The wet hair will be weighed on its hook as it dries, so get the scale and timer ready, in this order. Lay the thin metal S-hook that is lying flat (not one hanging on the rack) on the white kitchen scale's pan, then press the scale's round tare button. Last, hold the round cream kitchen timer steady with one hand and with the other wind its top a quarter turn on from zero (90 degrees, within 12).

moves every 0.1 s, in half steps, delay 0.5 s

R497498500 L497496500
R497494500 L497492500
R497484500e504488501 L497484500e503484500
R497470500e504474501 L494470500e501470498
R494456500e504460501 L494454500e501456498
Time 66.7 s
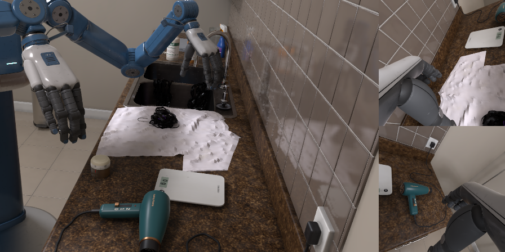C526 R431612481499600500569501427136t521485675i530648677m506649678r482650673l460647646e315556438 L524621625499600500431500572136t521515675i530352677m506351678r482350673l460353646e448635704

R494446500e504454501 L494444500e506448500
R494442500e504452501 L497440500e508444499
R497444500e506452502 L497444500e508446499
R497452500e506456502 L497450500e506452500
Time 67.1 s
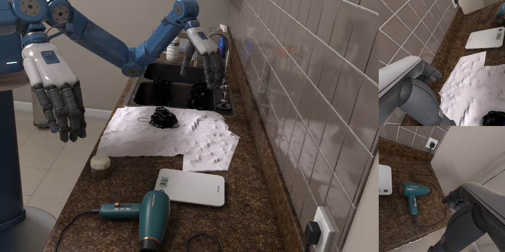C526 R431610480499600500569501427136t521485675i530648677m506649678r482650673l460647646e315555438 L524620625499600500431499572136t521515675i530352677m506351678r482350673l460353646e449634704

R497458500e504460501 L497458500e503456500
R497458500e504462501 L497458500e501456498
R497452500e504458501 L497454500e501454498
R497450500e504456501 L494450500e503452500
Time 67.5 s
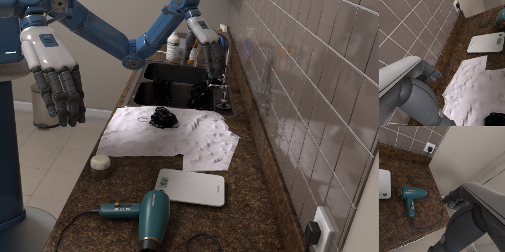C526 R430599480499600500569501427136t521485675i530648677m506649678r482650673l460647646e315546438 L523609625499600500431500572136t521515675i530352677m506351678r482350673l460353646e449625704

R494454500e504458501 L494452500e503454500
R494458500e504460501 L496454502e503456500
R497456500e504462501 L497456500e501456498
R497460500e506462500 L497460500e498456499
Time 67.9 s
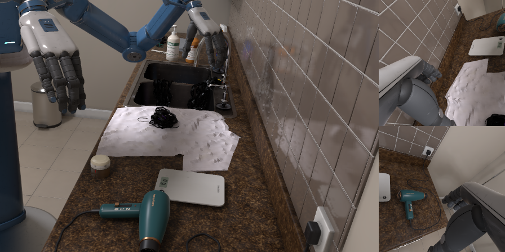C526 R431590480499600500569501427136t521485675i530648677m506649678r482650673l460647646e315537438 L524600625499600500431499572136t521515675i530352677m506351678r482350673l460353646e449616704

R497470500e506468500 L496470499e496464499
R494484500e503482500 L497482500
hold
L497496500
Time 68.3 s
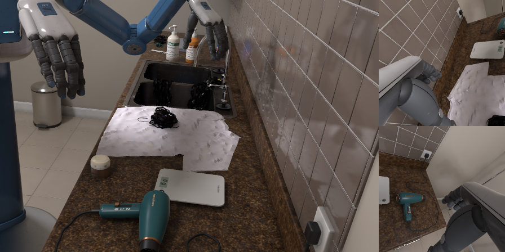C526 R430581480499600500569501427136t521485675i530648677m506649678r482650673l460647646e315528438 L523591625499600500431499572136t521515675i530352677m506351678r482350673l460353646e449607704

hold
hold
hold
hold
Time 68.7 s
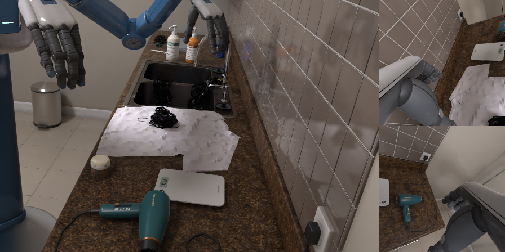C526 R430577481499600500569501427136t521484675i530648677m506649678r482650673l460647646e315521438 L524587625499600500431499572136t521515675i530352677m506351678r482350673l460353646e448600704

R497498500 Li498500500m500518500r500507501l500501500
R497498500 Li495500500m500556486r500539498l502521508
Li493500499m502578452r502583467l507564502
Li494500499m503559433r504578431l510586467
Lm503524449r502541431l506560435
Lr501507461l502520444
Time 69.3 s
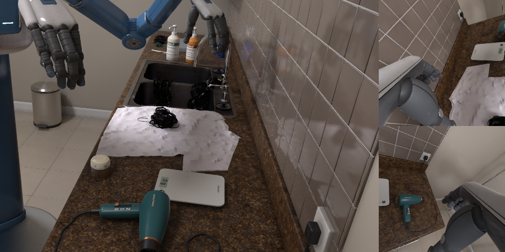C526 R431577481499600500569501427136t521485675i530648677m506649678r482650673l460647646e315521438 L524586625499600500431499572136t521515675i530352677m506351678r482350673l460353646e448600704

Lm500501494r501500489l500500474
Lr501500497l501500497
Lr500499498l501500497
Ll501499498
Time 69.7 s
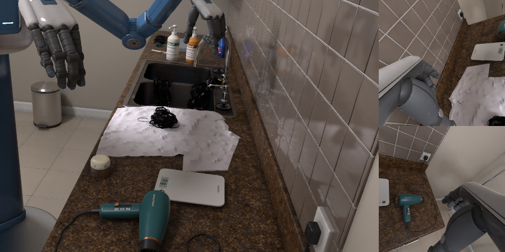C526 R431577481499600500569501427136t521485675i530648677m506649678r482650673l460647646e315521438 L524586625499600500431499572101t521516675i523352676m508434628r484436634l467425643e448600704

L492502501500502500500t500497501i500510502l500499497
L480516504501506498500t500494501i500513502
L467534508500512497500t500491501i500514501
L453556512500520497500t500491500i500511500
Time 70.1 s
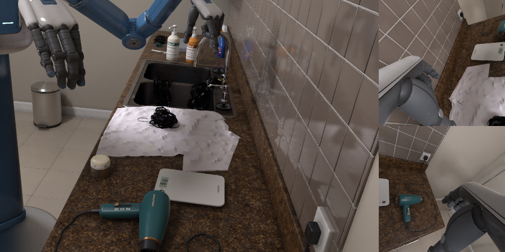C526 R431577481499600500569501427136t521485675i530648677m506649678r482650673l460647646e315521438 L524586625499600500431499572099t521516675i521352676m508438606r486444595l470446588e448600704

L440574514501526496500t500491500i500510500l501500500
L433586516501530496500t500490500i500510500
L429590518503530497500t500490500i500510500
L429592518503530497500t500489500i500510500
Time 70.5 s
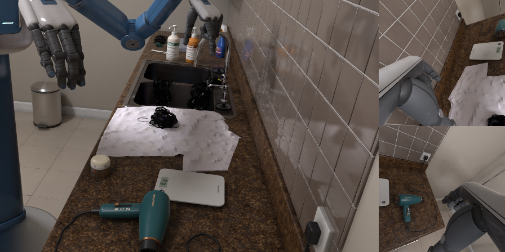C526 R431577480499600500569501427136t521485675i530648677m506649678r482650673l460647646e315521438 L522589625500600500433499574088t522511676i521364678m508438605r486443594l469445585e447602704

L430592519503532497500t500489500i500510495
L430592519503532497500t500489500i500510489
L428592519501532498500t500491499i501509484
L429592518500530497500t500491494i502508485e405524505
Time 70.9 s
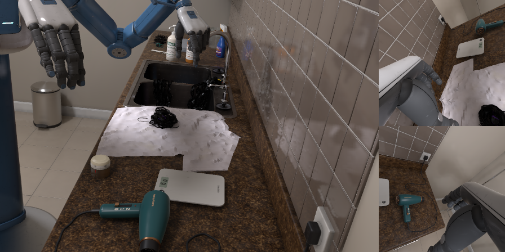C526 R431577481499600500569501427136t521485675i530648677m506649678r482650673l460647646e315521438 L510605628503600500448502585068t522498677i522378678m508438605r486443594l470445585e432613705

L429590518501530496500t500490486i501504491e408520505
L429590518503530497500t501491484i501503496e413512506
L430590519503530497500t500496490e420504510
L435586517501530498500t501496492i500501500e426500510
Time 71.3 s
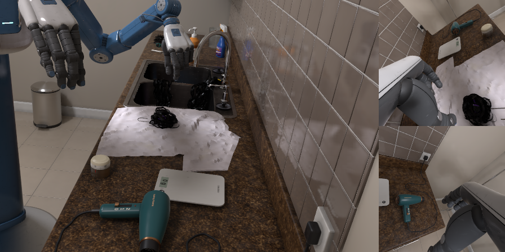C526 R431577481499600500569501427136t521485675i530648677m506649678r482650673l460647646e315521438 L497624632507600501468501595047t522484676i522393669m508438605r486443594l470445585e412622708

L443574517501526498500t501496495
L455554512501518498500t500499501i500501500
L471534506501512498500t500496502i501506498m500500498r500500498l500499498
L486514504t500500498i500500499m500499500r500501500l500500499
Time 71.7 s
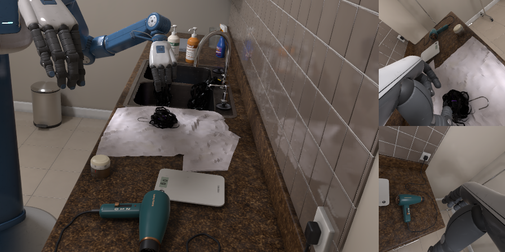C526 R431577481499600500569501427136t521485675i530648677m506649678r482650673l460647646e315521438 L483643636510599500489501599030t523471661i524400656m508438605r486443594l470445585e391627709

Lt500498497i500501500r500500499
L497498500t500501498i499497501m500500501r500500501l501500501
hold
hold
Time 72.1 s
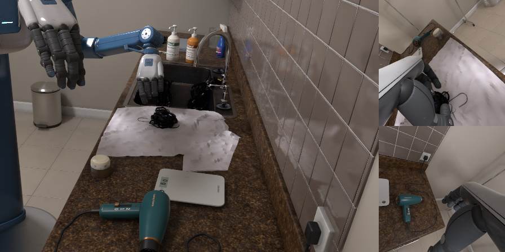C526 R431577481499600500569501427136t521485675i530648677m506649678r482650673l460647646e316521438 L473657638512599499505500600027t523468657i524401656m508438605r486443594l470445585e377626711

hold
L496496499
L494494500
hold
hold
